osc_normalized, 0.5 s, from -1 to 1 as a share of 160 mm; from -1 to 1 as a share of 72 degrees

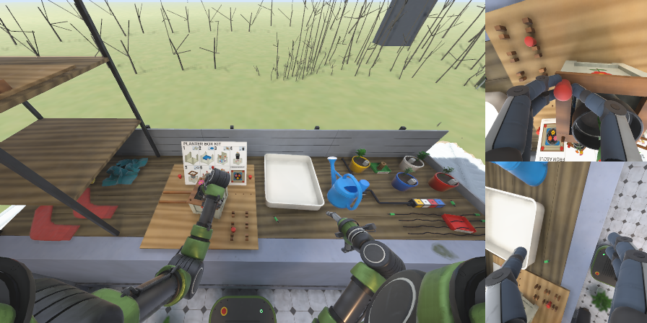R 372 -390 254, 37 -18 -91, -91 -29 -31, 124, tips 0 -71 145, 12 70 147, -12 70 147. L 547 145 162, -3 -9 -100, 28 95 -10, 11, tips 0 14 143, 12 -15 146, -12 -13 145. Base. Head 0 46. Camera 114 -1 928, 70 0 -72, 0 -100 0

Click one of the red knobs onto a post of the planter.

[0.000, 0.000, 0.000, 0.000, 0.000, 0.000, -0.96, 0.000, 0.000, 0.000, 0.000, 0.000, 0.000, 0.000, 0.000, 0.000, -0.003, 0.001, 0.198, 0.051, -0.015, 0.000, 0.55, 0.000, 0.057, 0.014, 0.000, -0.039, 0.008, 0.000, -0.046, 0.007, 0.000, 0.000, 0.000, 0.000, 0.000]
